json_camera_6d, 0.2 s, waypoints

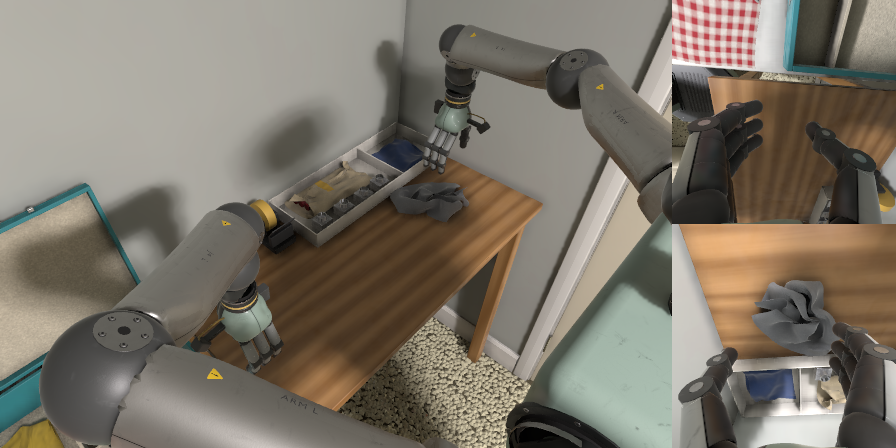R 291 -181 1247, 3 72 69, -71 51 -49, 110, tips 0 -65 145, 23 62 147, 0 63 147, -23 63 147. L -156 216 865, -3 68 73, -72 -53 46, 49, tips 0 34 145, 23 -33 147, 0 -32 147, -23 -33 147. Base. Camera 886, -3 -72 -69
{"right": {"position": [0.291, -0.181, 1.247], "rotation": [0.708, 0.472, -0.525, -0.706, 0.507, -0.495], "gripper": 0.110, "thumb": [0.000, -0.065, 0.145], "index": [0.023, 0.062, 0.147], "middle": [0.000, 0.063, 0.147], "ring": [-0.023, 0.063, 0.147]}, "left": {"position": [-0.156, 0.216, 0.865], "rotation": [-0.697, 0.507, -0.506, -0.716, -0.527, 0.459], "gripper": 0.049, "thumb": [0.000, 0.034, 0.145], "index": [0.023, -0.033, 0.147], "middle": [0.000, -0.032, 0.147], "ring": [-0.023, -0.033, 0.147]}, "base": [0.000, 0.000, 0.000]}

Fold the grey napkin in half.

{"right": {"position": [0.289, -0.181, 1.251], "rotation": [0.708, 0.469, -0.528, -0.705, 0.507, -0.496], "gripper": 0.110, "thumb": [0.000, -0.065, 0.145], "index": [0.023, 0.063, 0.147], "middle": [0.000, 0.063, 0.147], "ring": [-0.023, 0.063, 0.147]}, "left": {"position": [-0.158, 0.216, 0.869], "rotation": [-0.697, 0.506, -0.507, -0.716, -0.524, 0.462], "gripper": 0.049, "thumb": [0.000, 0.035, 0.145], "index": [0.023, -0.033, 0.147], "middle": [0.000, -0.033, 0.147], "ring": [-0.023, -0.033, 0.147]}, "base": [-0.001, 0.000, 0.001]}
